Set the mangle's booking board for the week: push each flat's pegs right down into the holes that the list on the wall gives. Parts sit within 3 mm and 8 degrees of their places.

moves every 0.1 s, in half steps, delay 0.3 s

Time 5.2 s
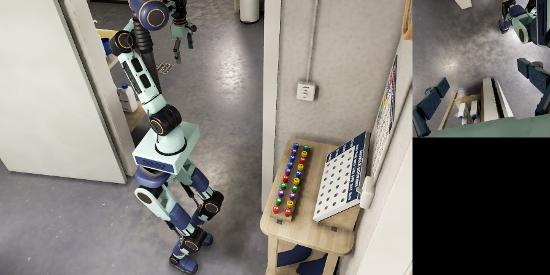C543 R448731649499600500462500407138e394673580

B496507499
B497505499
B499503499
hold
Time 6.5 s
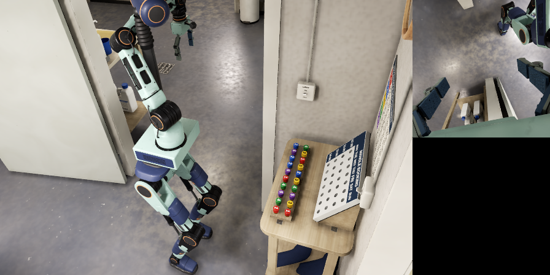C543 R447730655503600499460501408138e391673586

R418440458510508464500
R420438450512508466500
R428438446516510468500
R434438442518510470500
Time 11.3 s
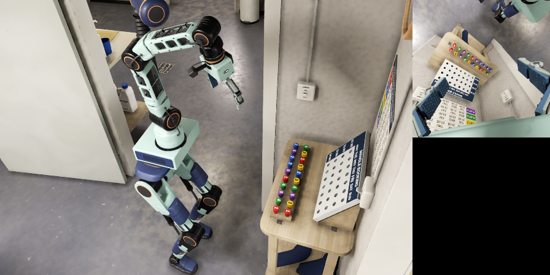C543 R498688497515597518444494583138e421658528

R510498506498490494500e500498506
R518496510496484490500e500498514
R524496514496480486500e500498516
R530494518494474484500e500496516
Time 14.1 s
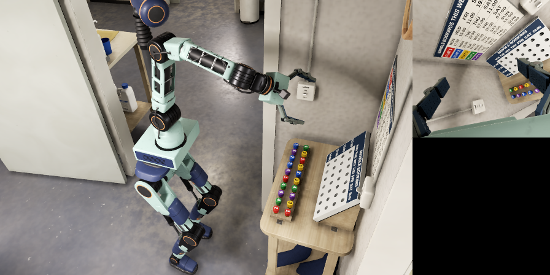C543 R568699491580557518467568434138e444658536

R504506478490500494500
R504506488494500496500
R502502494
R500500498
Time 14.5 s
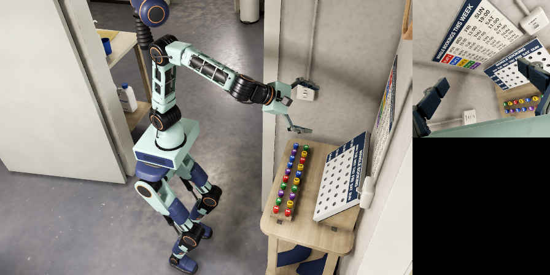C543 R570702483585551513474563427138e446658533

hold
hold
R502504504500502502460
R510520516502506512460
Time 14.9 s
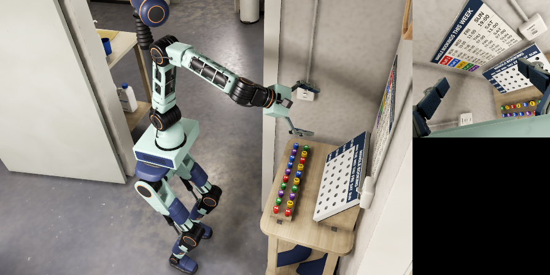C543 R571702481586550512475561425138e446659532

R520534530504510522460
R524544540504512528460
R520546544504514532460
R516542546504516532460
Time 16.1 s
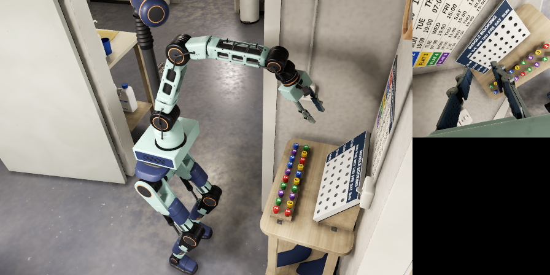C543 R577722505549587500430539441045e459662537

R492510566506514532500
R490506566504514532500
R490502568504514530500
R492500564506514528500
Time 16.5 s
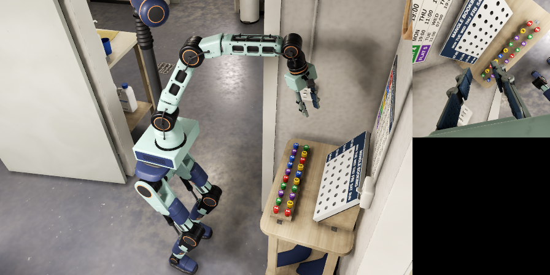C543 R576725518526597498416522451045e470666540

R492498554506510524500
R494498532504506516500
hold
R498500500500500500500
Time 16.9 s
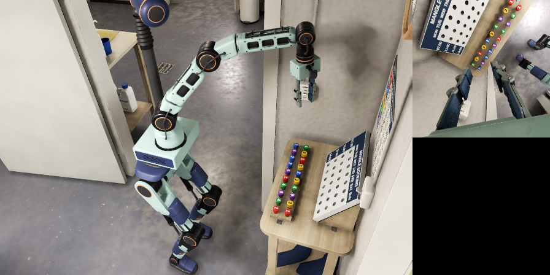C543 R574725532505600499408504460045e484674543

hold
hold
hold
R502504500
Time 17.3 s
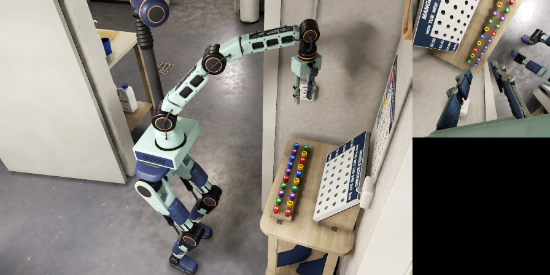C543 R573725535500600500408500462045e489678544

R500510500e502514498
R500520500e502524498
R500526500e502530500
R500534500e502536500
R500542500e500542500
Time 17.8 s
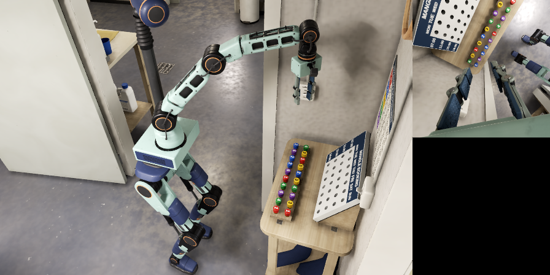C543 R573726535500600500408500462045e489679544

R500548500e498542500
R500552500e496540502
R500550500e498540502
R500546500e498540500
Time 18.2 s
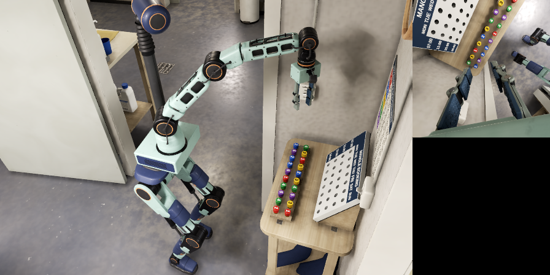C543 R573734535500600500408500462045e489687544

R500542500e500540500
R500538500e502542500
R500538500e502542500
R500540500e500540500
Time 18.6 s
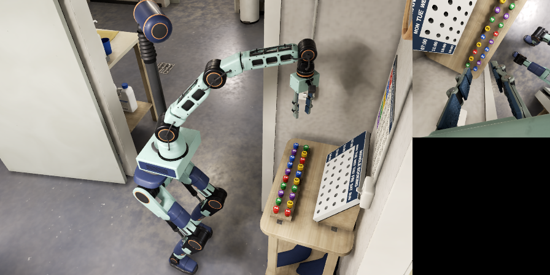C543 R573745535500600500408500462045e488696544

R500540500e500540500
R500538500e500542500
R500540500e500542500
R500542500e500542500
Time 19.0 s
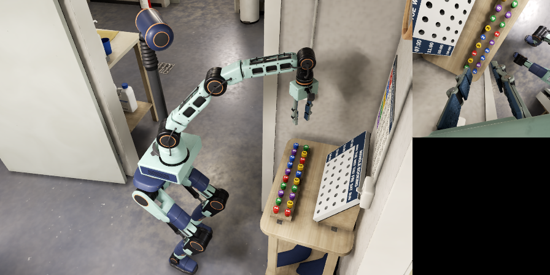C543 R573754535500600500408500462045e488705544

R500542500e500540500
R498540500e500540500
R500542500e500542500
R500542500e502542500
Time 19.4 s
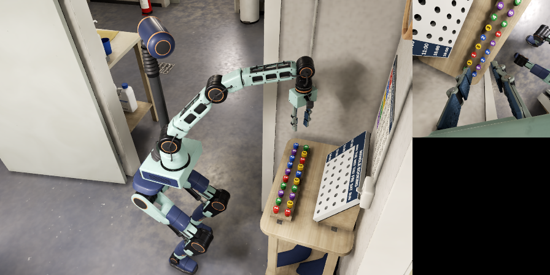C543 R574763535500600500408500462045e488714544

R500542500e500542500
R500542500e500542500
R500538500e502542500
R500540500e502542500
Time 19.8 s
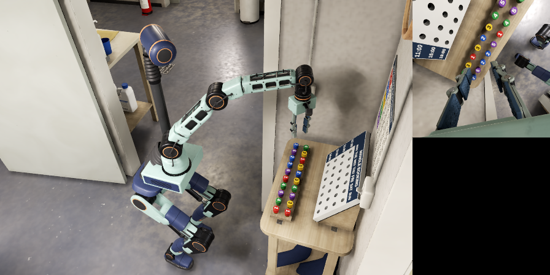C543 R573772535500600500408500462045e488723544

R500540500e500542500
R500542500e500542500
R500542500e500542500
R500542500e500542500
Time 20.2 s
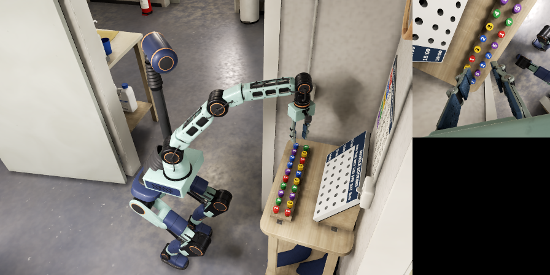C543 R573781535500600500408500462045e488732544

R500542500e500542498
R500542500e500542498
R500542500e500542500
R500536500e502542500
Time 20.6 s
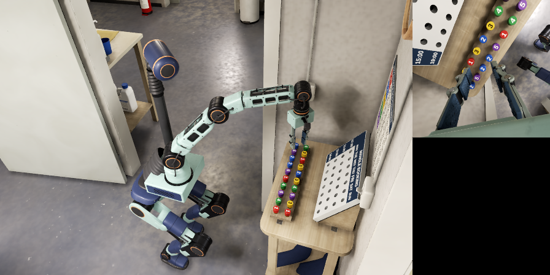C543 R573790535500600500408500462045e488742544

R500530500e504544500
R500524500e504538500
R500516500e502524500
R500506500
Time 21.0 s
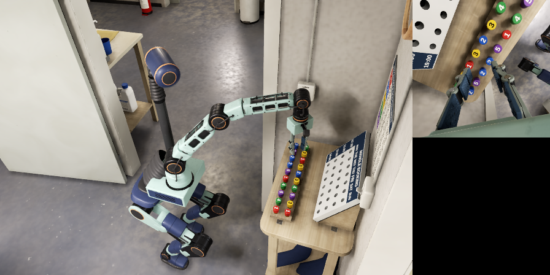C543 R573799535500600500408500462045e488751544

hold
hold
hold
hold
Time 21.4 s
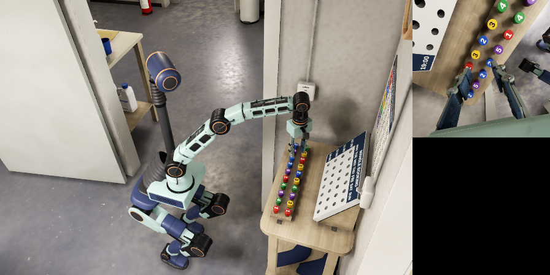C543 R573802535500600500408500462045e489756544

R510512510
R522526518
R534540526
R536546528
R530550524
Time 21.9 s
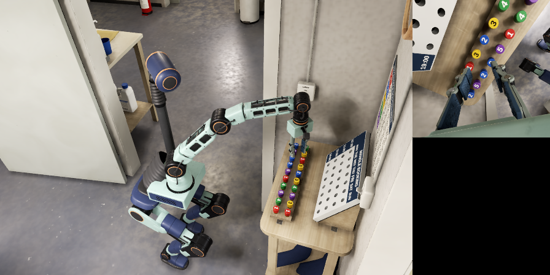C543 R575804536500600500408500462045e489757544

R520550516
R510550508
R504550502
R502540500
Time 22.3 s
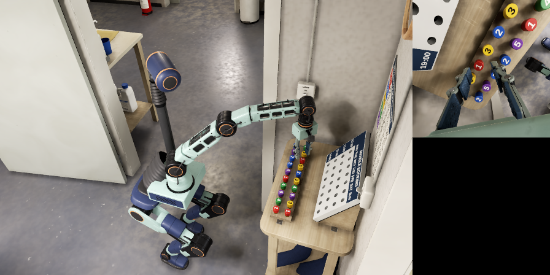C543 R582814542500600500408500462045e495762546

R500528500
hold
R500502500
hold
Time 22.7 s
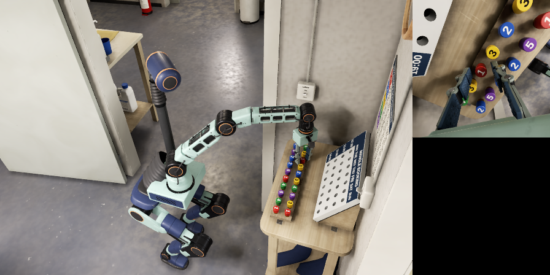C543 R582824542500600500408500462045e495762547

hold
R500500500500500500460
R500500500500500500460
R500500500500500500460
R500500500500500500466
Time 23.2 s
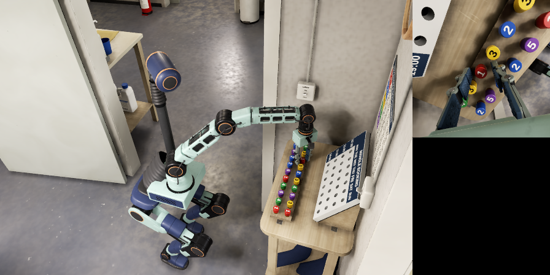C543 R582825542500600500408500462045e494761547

hold
hold
R500496500
R498472500
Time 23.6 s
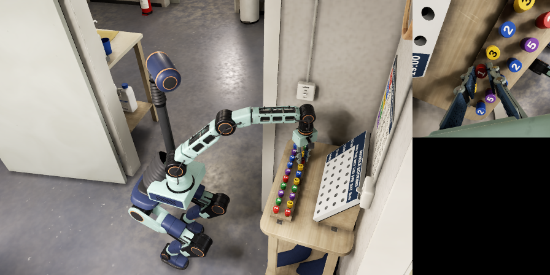C543 R582825542500600500408500462024e494761547

R498446500498500494500
R500428500494500482500
R504426498488500472500
R516430494484500466500
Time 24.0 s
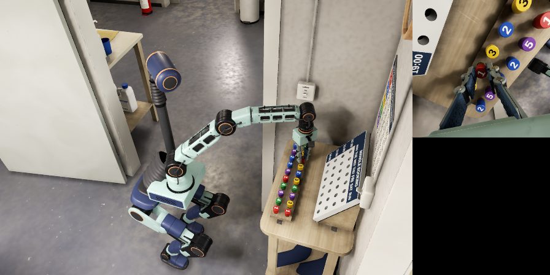C543 R582821542501600500408501462024e494761547

R528440488486500466500
R538448486486498466500
R542450482486500466500
R544454482486500466500
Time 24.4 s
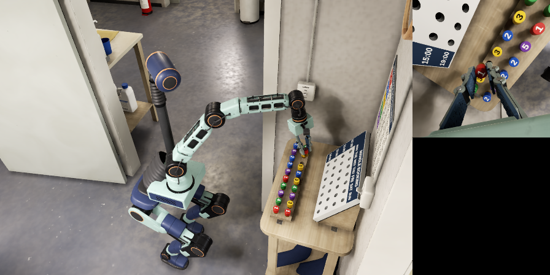C543 R585806541522597491410517461024e483752550

R546458480484500466500
R546458482484500464500
R548460482486500464500
R550464480486500464500
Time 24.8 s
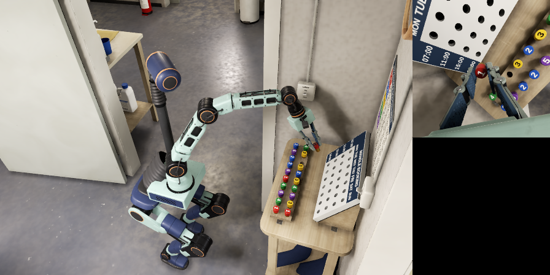C543 R594795537545587481416534457024e475746552

R554472478486500466500
R552486480486500470500
R546500480490500478500
R528506490494500488500
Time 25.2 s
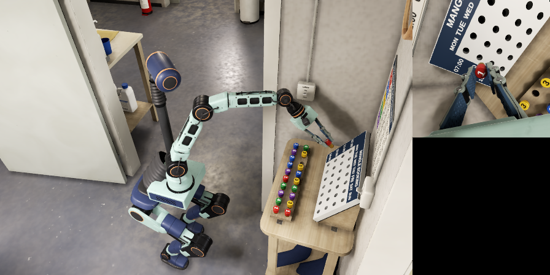C543 R605787533566570472428550453024e470744554

R510502496498500494500
R500500500
hold
R502500500
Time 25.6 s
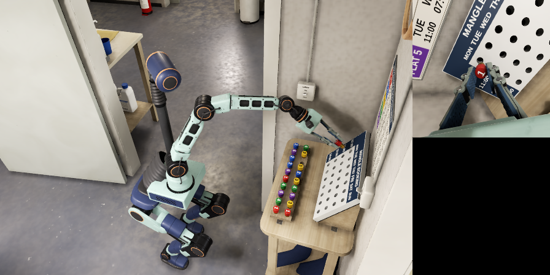C543 R613787530575558468435556449024e472745555

R512504496
R520512490502502500500
R524518488
R524516490
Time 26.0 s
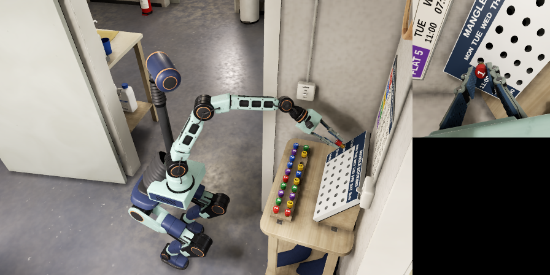C543 R613787529575557468435557449024e472744556

R522516492
R522516490
R522516490
R522516490
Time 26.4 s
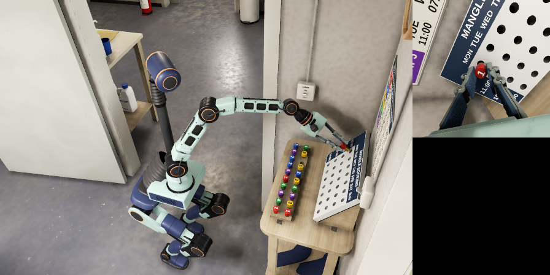C543 R619790527575558468435557450024e477747555

R524520488
R526524488
R522520490
hold
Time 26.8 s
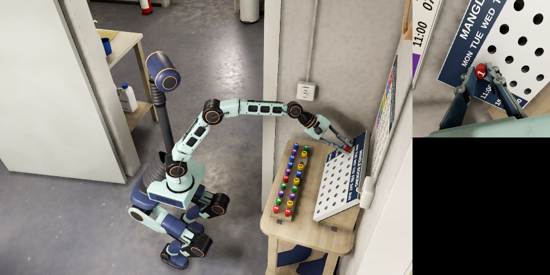C543 R622793526575558468435557450024e481750554

R506508496
R500502498
R498502500
hold
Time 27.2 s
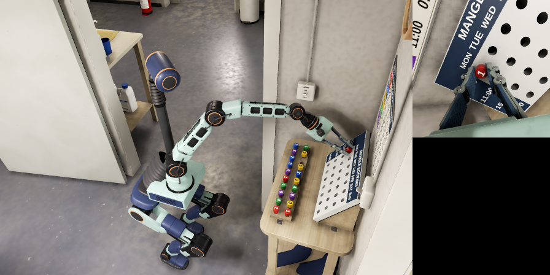C543 R624794525575558468435557450024e484752554

hold
R500502498500500500521
hold
hold
hold
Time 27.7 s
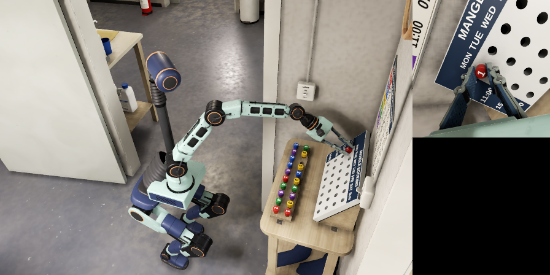C543 R624794525575558468435558450024e483752554

hold
hold
R488490506502500504500
R466474514502500508500
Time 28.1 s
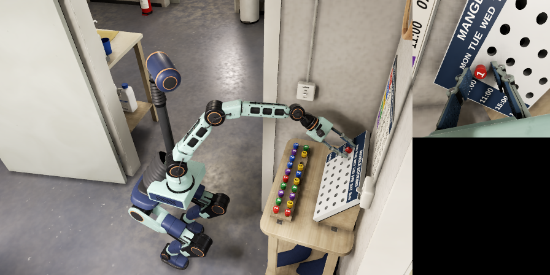C543 R624795525575558468435558450045e483752554

R440470514506500514500
R418488506510500526500
R408508492514500534500
R406522486514500534500
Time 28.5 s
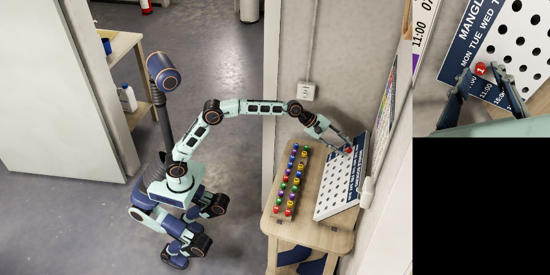C543 R619791527573561469433556451045e481750554

R408532480514500536500
R408534480516500536500
R408536480516500536500
R408536480514500538500
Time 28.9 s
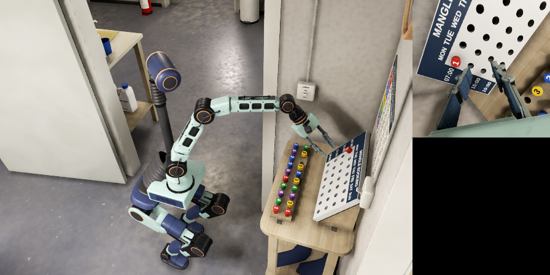C543 R600793525557578476422543456045e472744550

R410536480514500538500
R412536480516500536500
R412542478516500536500
R418550478514500536500
